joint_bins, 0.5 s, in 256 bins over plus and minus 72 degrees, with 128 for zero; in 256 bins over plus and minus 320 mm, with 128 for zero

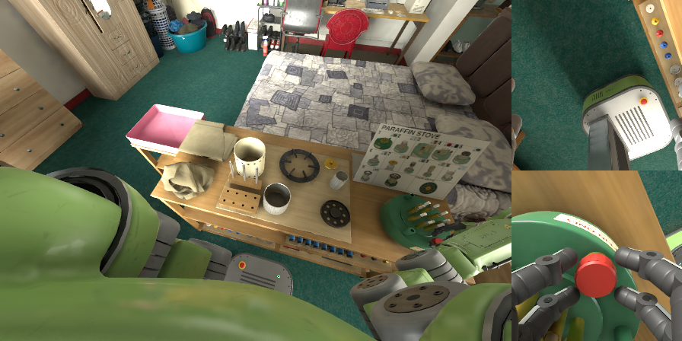R joints 54 17 41 43 134 128 -71, 385 -618 104, 0 0 -100, -88 48 0, 28, tips 19 -22 146, 18 22 146, -18 23 146, -18 -23 147. L joints 90 -25 47 85 53 -138 113, 83 527 59, 0 0 -100, 87 -50 0, 126, tips 18 74 147, 18 -74 147, -18 -74 147, -18 74 147. Torso joints 757. Base. Camera 98 17 790, 51 14 -85, 26 -97 0

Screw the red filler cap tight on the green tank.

128 129 127 128 128 127 128 53 128 129 128 128 127 128 128 127 128 128 129 128 128 128 128 128 128 128 128 255 128 128 128 128 128 128 128 128 128 128 128 128 128 128 128 128
